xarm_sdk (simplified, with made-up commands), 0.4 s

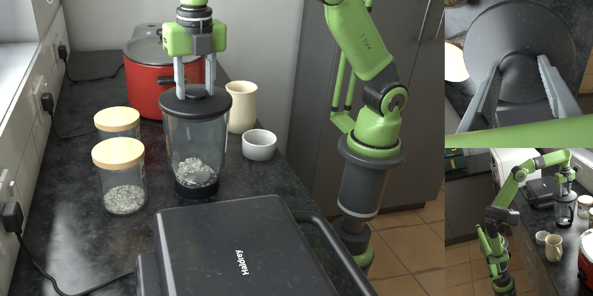R 471 51 224, 0 0 -100, -99 -17 0, 50. Camera 599 782 547, -21 -83 -52, -97 23 2
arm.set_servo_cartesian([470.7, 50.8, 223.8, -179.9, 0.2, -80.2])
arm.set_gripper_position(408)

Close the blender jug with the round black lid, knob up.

arm.set_gripper_position(543)
